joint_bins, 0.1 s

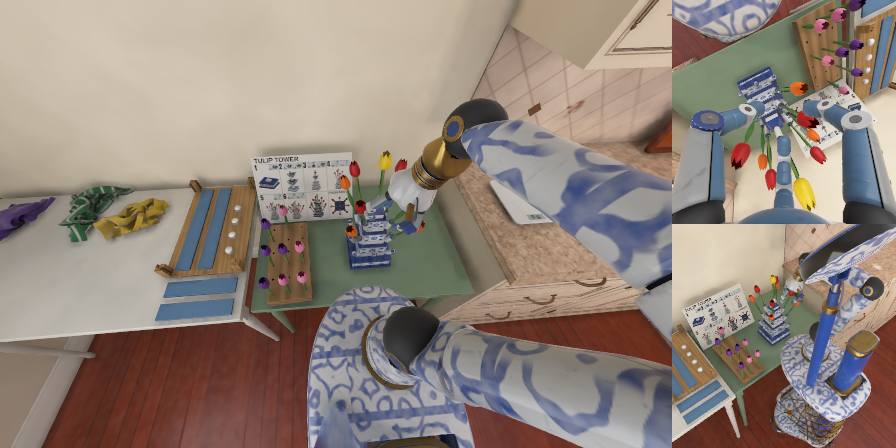R joints -40 -34 -34 129 -6 68 -29, 312 9 453, 17 26 -95, 75 59 30, 50, tips 0 -33 146, 29 16 146, -29 17 146. Torso joints 593. Base. Camera 11 146 866, 57 -4 -82, -7 -100 0

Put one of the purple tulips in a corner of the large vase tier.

127 133 140 132 132 120 140 90 128 128 128 128 128 128 128 128 128 128 128 128 128
